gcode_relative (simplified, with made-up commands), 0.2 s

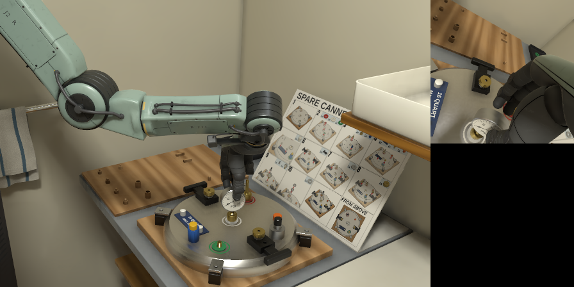R 208 -517 146, 0 0 -100, 94 34 0, 33, tips 19 30 148, 30 82 150, 9 82 150, -13 49 80. Base. Camera -766 -605 696, 90 13 -41, 15 -99 3

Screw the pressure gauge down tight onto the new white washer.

G91 G1 X0.0 Y-0.6 Z-6.4 A-0.3 B-0.1 C3.1 S32.6
